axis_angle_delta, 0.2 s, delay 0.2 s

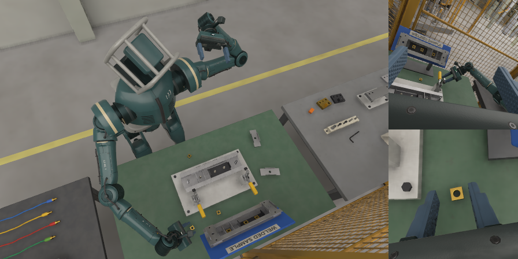R 607 -177 875, 4 62 -79, 100 -8 -2, 38. L 171 273 1361, 88 -47 -7, -43 -85 31, 110. Base. Camera 655 -239 2067, -34 30 -89, 61 79 3

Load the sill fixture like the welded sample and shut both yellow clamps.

right position: 0.1 0.7 -2.0; rotation: -0.78 -0.20 -0.60 0.2
left position: 0.0 0.0 0.0
base: 0.0 0.0 0.0
